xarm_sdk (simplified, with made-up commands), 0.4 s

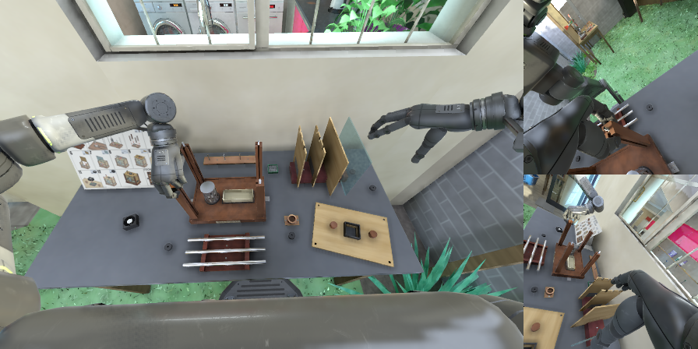R 385 -346 374, 12 17 -98, 56 80 21, 96, tips 15 -12 123, 21 106 124, 4 106 125, -13 107 122, -28 104 102. L 367 244 241, 1 -2 -100, 100 3 1, 18, tips 16 -30 124, 24 -62 126, 6 -62 125, -10 -43 56, -22 -41 51. Base. Head -2 54. Camera 66 -3 712, 59 -2 -81, -3 -100 0
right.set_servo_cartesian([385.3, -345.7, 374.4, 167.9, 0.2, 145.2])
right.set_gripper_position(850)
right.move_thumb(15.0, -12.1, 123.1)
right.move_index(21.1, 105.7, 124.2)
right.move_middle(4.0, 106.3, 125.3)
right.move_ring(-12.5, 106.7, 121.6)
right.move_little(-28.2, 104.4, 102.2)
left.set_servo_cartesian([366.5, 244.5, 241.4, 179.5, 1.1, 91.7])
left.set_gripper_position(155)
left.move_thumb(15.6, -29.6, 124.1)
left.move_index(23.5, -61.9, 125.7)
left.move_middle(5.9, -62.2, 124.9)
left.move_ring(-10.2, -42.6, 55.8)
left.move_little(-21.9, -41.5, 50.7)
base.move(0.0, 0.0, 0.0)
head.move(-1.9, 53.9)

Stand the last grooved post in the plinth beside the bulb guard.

right.set_servo_cartesian([385.5, -345.6, 374.4, 167.9, 0.1, 145.2])
right.move_thumb(14.9, -12.0, 123.1)
right.move_ring(-12.6, 106.7, 121.6)
left.set_servo_cartesian([365.8, 245.4, 233.9, 180.9, -0.4, 91.8])
left.set_gripper_position(22)
left.move_thumb(19.0, -62.7, 110.1)
left.move_index(20.7, -43.1, 118.1)
left.move_middle(5.4, -46.9, 117.4)
left.move_ring(-10.3, -42.8, 55.5)
left.move_little(-21.3, -40.7, 51.3)
base.move(-0.2, 0.2, 0.0)
head.move(-2.0, 53.9)
